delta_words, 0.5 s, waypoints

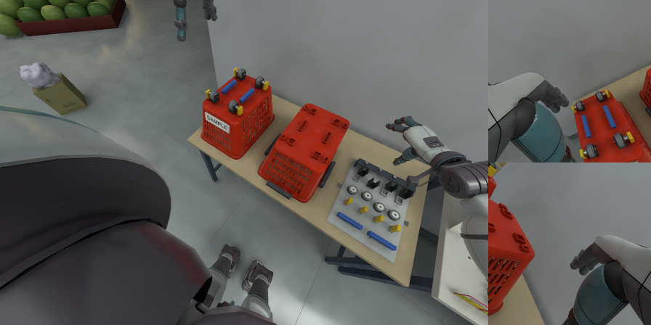R 574 504 364, 23 85 48, -11 -47 88, 119, tips 21 -14 152, 30 130 154, 6 130 154. L -133 208 571, 1 100 0, -47 0 -88, 119, tips 21 14 152, 30 -130 154, 6 -130 154. Base. Camera 809, 0 87 49, 100 0 0

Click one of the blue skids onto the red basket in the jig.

R right 44 down 59 near 121 tipnear 20 cw 22 tipleft 18t500500500i500500500m500500500 L up 1 tipaway 0 B500500500
